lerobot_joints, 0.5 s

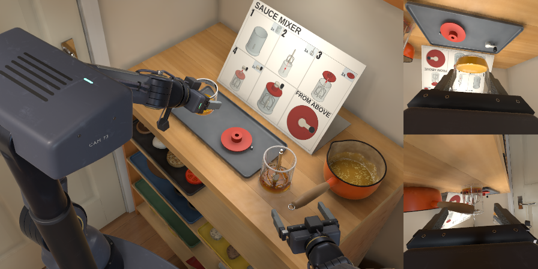R joints 59 26 27 130 86 40 -165, 438 -222 87, 68 63 -37, -68 74 0, 110. L joints -4 20 11 112 -90 18 74, 569 131 185, 75 -15 -64, 20 98 0, 76. Torso joints 526. Base. Camera -186 -328 1065, 55 34 -76, 53 -85 0
{"right_j1.pos": 59.2, "right_j2.pos": 26.2, "right_j3.pos": 27.4, "right_j4.pos": 129.8, "right_j5.pos": 85.9, "right_j6.pos": 39.7, "right_j7.pos": -164.7, "right_grip.pos": 100, "left_j1.pos": -4.1, "left_j2.pos": 20.2, "left_j3.pos": 11.0, "left_j4.pos": 111.7, "left_j5.pos": -89.6, "left_j6.pos": 18.0, "left_j7.pos": 73.7, "left_grip.pos": 69, "t1.pos": 526.2, "forward.pos": 0.0, "left.pos": 0.0, "turn_left.pos": 0.0}

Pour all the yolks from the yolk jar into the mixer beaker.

{"right_j1.pos": 59.2, "right_j2.pos": 26.3, "right_j3.pos": 27.4, "right_j4.pos": 129.8, "right_j5.pos": 85.9, "right_j6.pos": 39.7, "right_j7.pos": -164.7, "right_grip.pos": 100, "left_j1.pos": -16.3, "left_j2.pos": 24.3, "left_j3.pos": 16.2, "left_j4.pos": 114.6, "left_j5.pos": -95.3, "left_j6.pos": 28.3, "left_j7.pos": 87.9, "left_grip.pos": 60, "t1.pos": 526.3, "forward.pos": 0.1, "left.pos": 0.1, "turn_left.pos": 0.0}
